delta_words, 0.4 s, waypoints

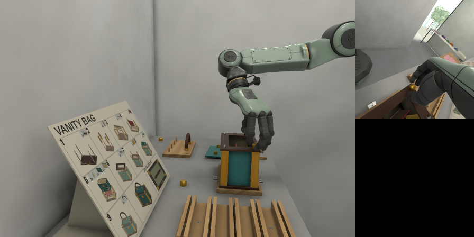R 226 218 774, 1 100 1, 34 0 -94, 27, tips 19 33 149, 31 79 150, 8 79 150, -13 48 80. Base. Camera 373, 0 18 98, 100 1 0

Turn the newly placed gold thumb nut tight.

R right 0 tipaway 0 close 7t500505500i500495500m500496500r500500500 B500500500
